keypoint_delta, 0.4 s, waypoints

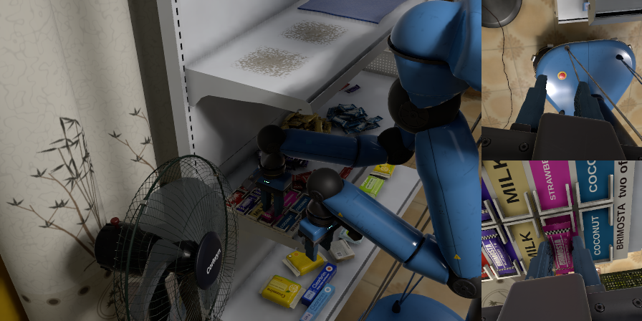R 42 922 1084, 0 100 0, 82 0 -57, 27. L 141 884 884, 0 99 17, 77 -11 63, 36. Base. Camera 1669, -3 57 82, 100 5 0

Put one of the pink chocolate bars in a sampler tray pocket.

R500511499507500495491500506 L500500501 B500500500
